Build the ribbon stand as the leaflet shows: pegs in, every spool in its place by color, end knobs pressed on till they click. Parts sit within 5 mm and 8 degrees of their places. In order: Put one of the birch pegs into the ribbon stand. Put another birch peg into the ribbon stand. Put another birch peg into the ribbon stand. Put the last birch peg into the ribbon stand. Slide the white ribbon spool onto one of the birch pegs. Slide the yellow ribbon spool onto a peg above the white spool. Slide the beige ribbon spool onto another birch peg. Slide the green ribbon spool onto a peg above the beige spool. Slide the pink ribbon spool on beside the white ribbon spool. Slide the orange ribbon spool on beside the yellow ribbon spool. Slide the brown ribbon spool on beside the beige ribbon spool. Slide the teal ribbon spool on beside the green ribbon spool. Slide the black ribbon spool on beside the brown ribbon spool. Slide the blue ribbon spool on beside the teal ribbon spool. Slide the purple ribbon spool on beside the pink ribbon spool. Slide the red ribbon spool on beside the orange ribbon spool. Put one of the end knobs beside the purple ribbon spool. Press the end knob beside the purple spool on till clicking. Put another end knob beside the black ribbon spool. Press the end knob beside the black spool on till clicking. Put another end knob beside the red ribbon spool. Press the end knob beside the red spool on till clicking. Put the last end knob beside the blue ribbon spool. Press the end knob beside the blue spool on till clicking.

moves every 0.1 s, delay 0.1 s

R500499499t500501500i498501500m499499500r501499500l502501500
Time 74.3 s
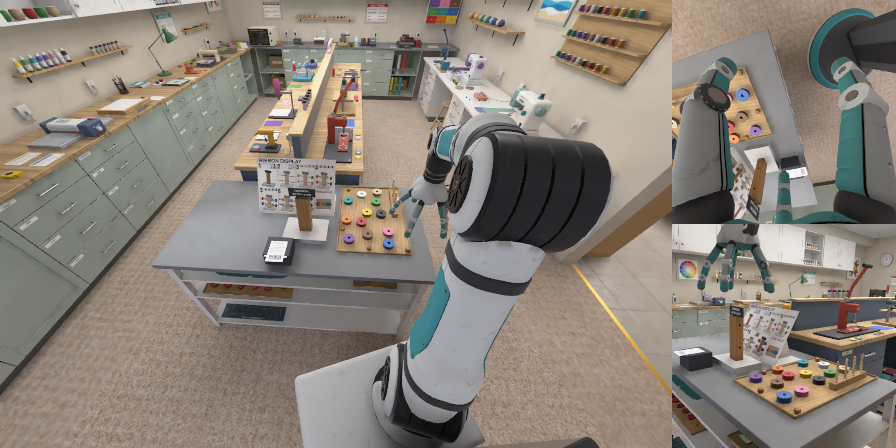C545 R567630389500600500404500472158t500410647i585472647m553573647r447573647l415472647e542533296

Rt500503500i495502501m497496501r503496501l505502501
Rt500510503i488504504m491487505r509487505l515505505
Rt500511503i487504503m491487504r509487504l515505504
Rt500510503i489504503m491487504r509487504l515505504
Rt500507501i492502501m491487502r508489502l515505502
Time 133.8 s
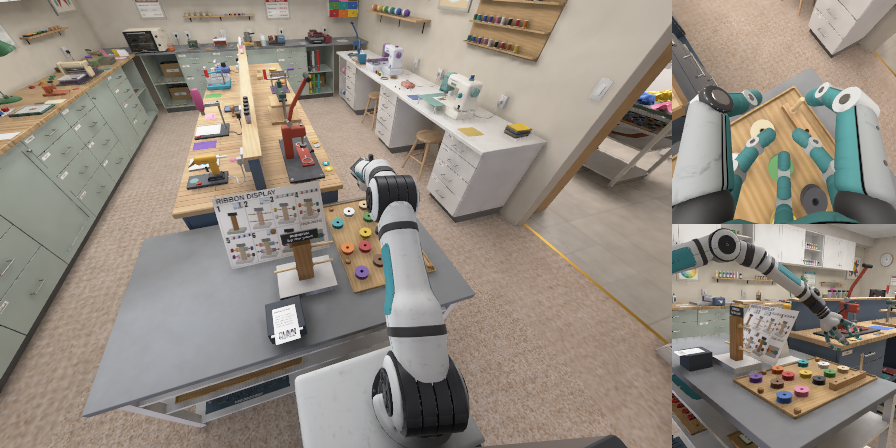C545 R545671484530574560541547422062t500447647i550483647m511515647r474536647l482494647e530581352

R524521509505505506500
R515512505504503504500
R508506502
R504502500501500501500
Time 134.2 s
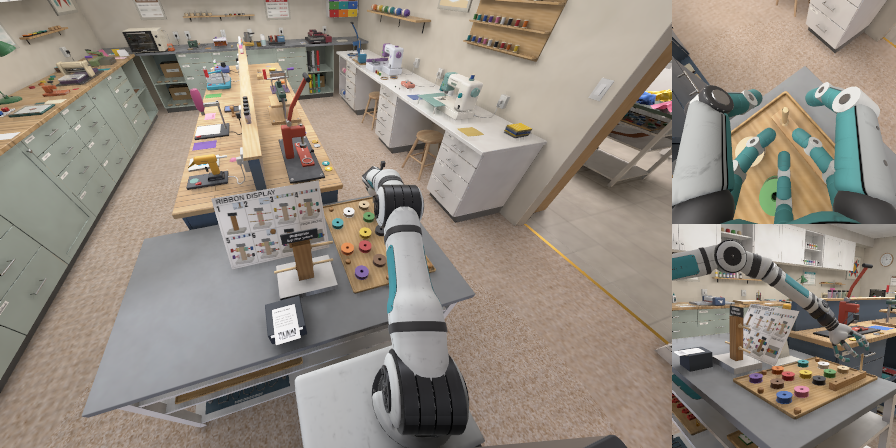C545 R555679488528572563531555423062t500447647i550483647m511515647r474536647l482494647e536590356

hold
R501500499
hold
R500499499
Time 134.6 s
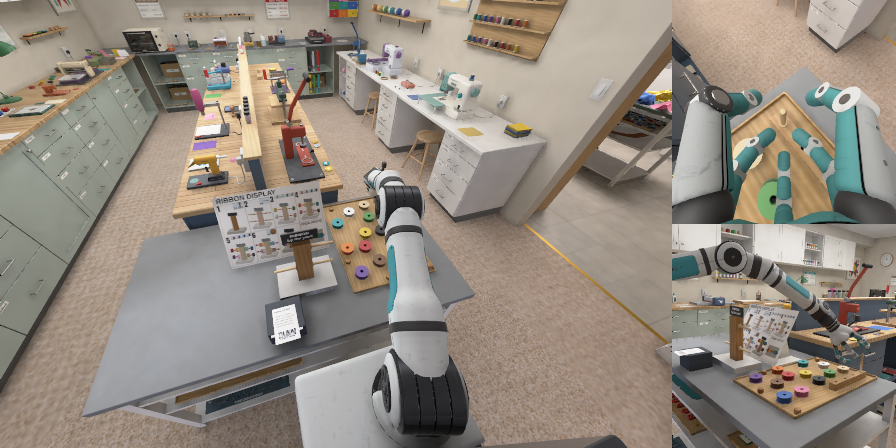C545 R555680489528572563531556423062t500447647i550483647m511515647r474536647l482494647e537591356

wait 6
R499499498
hold
hold
hold
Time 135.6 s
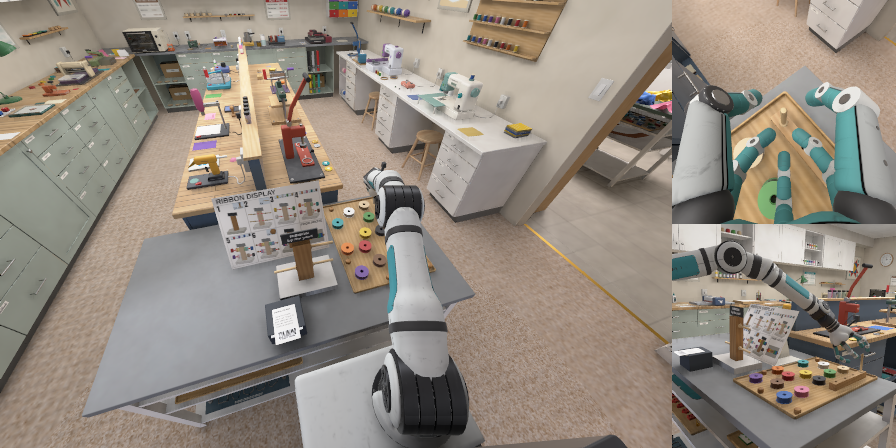C545 R555680488528572563531556423062t500447647i550483647m511515647r474536647l482494647e537591356

R502504504501501500500
R504509509
R505513511
R505513511
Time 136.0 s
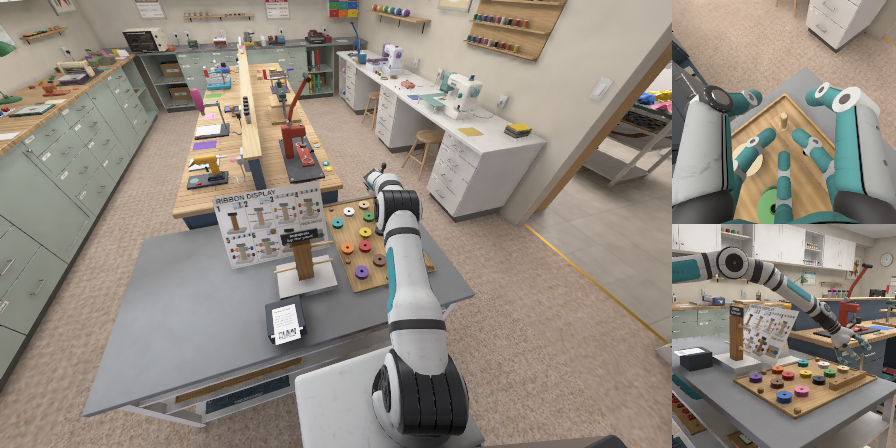C545 R556683491528572564530556423062t500447647i550483647m511515647r474536647l482494647e537595357

R505511508
R504507506
R502503503
hold
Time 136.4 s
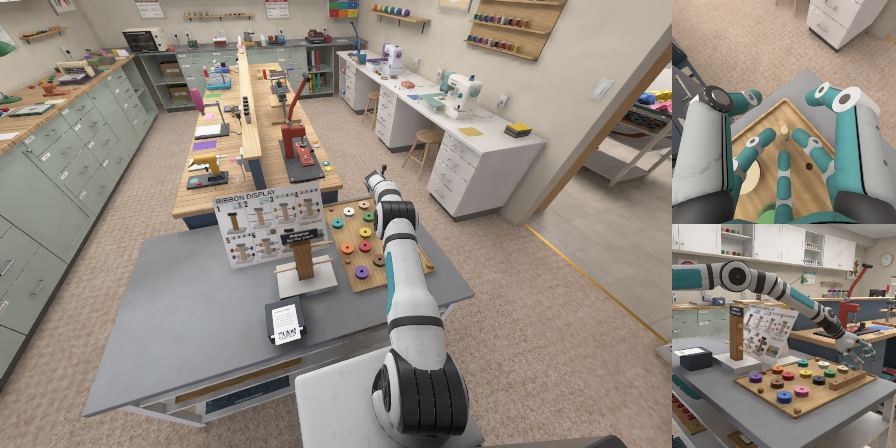C545 R558688495528572564530556423062t500447647i550483647m511515647r474536647l482494647e538605359

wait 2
Rm498498500l503501500
hold
Rm498498500
Rm498498500l503501500
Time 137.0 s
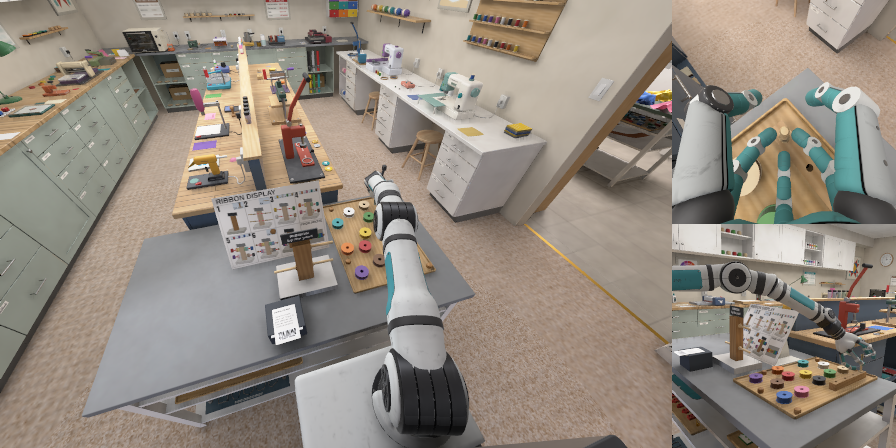C545 R558688495528572564530556423061t500447647i550483647m510514647r474536647l484494647e538606360

Rm498498500l503501500
Rm498497500
Rl503501500
Rm499497500l503501499
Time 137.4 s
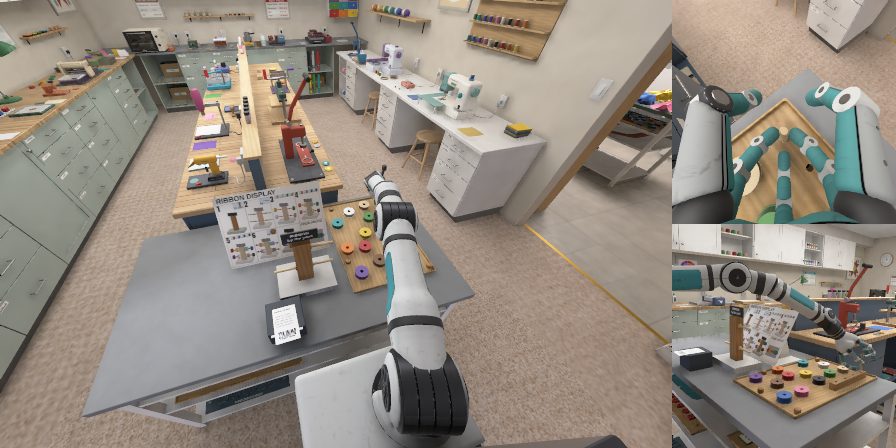C545 R558688495528572564530556423058t500447647i550483647m508511647r474536647l487496647e538606360

Rm498497500
Rl504502499
Rl504502499
Rm496496498l504503498
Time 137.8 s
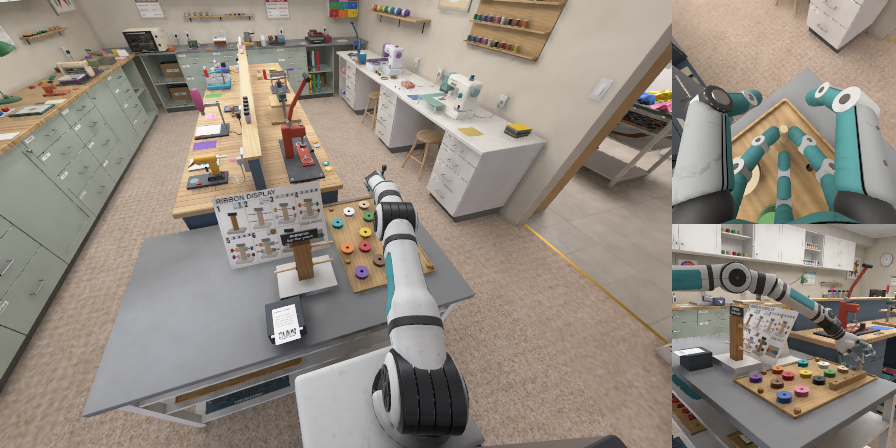C545 R558688495528572564530556423057t500447647i550483647m508510648r474536647l489496648e538606360

R500498499m495496497l505503497
R500493499l504504497
R500486499m495497497
R501479498
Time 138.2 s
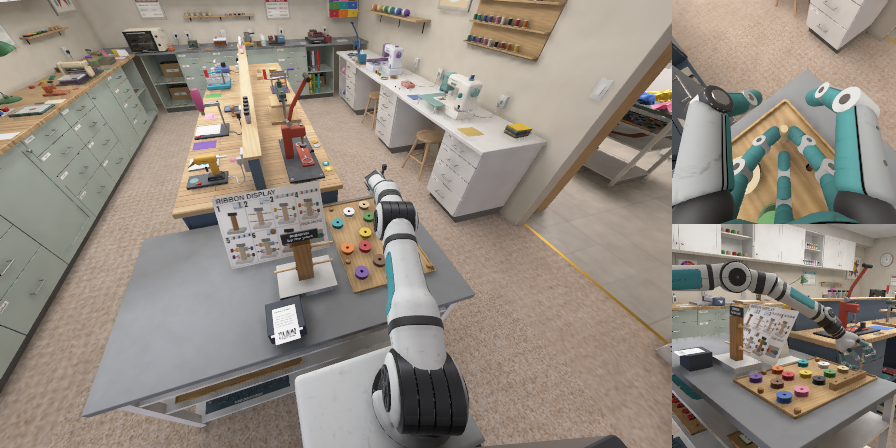C545 R558687495528572564530556423057t500447647i550483647m507509648r474536647l489496648e538606360

R501477498
R500479498
R500485499
R500491499
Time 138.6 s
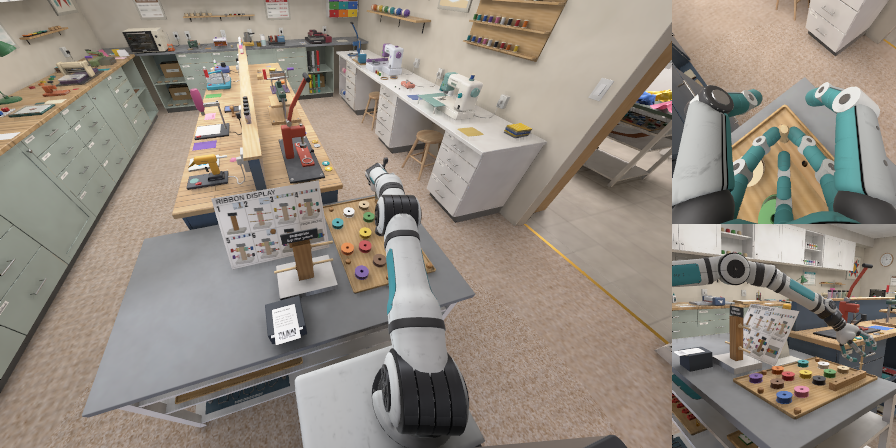C545 R558677495528572564530556423057t500447647i550483647m507510648r474536647l489497648e538600359

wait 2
R500499499
hold
R500497499
R500491499
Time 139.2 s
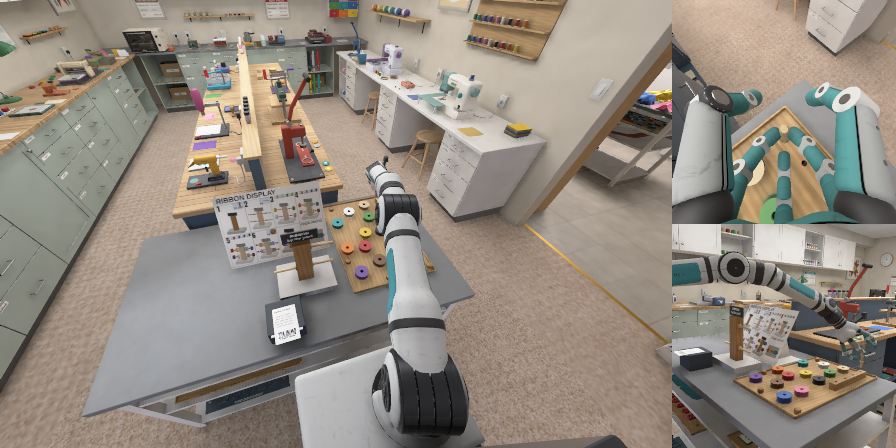C545 R558676495528572564530556423057t500447647i550483647m507510648r474536647l489497648e538599358

R500483499
R500475498
R500471498
R501475498
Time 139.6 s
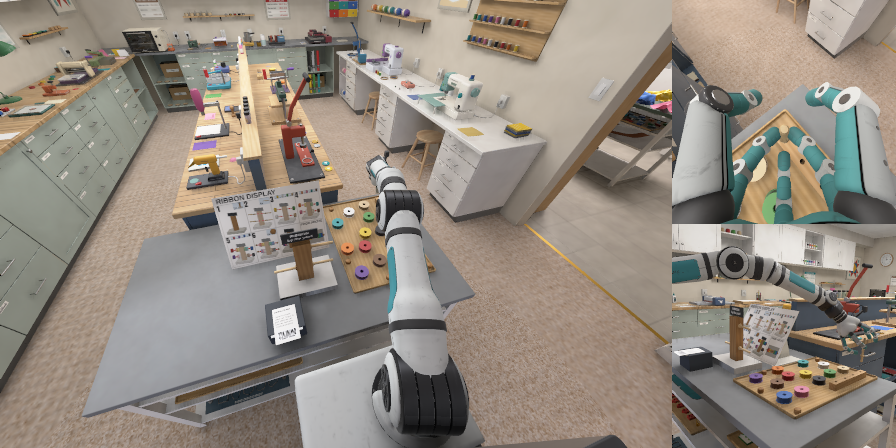C545 R558668495528572564530556423057t500447647i550483647m507510648r474536647l489497648e538595357

R501481499
R500489499
hold
hold
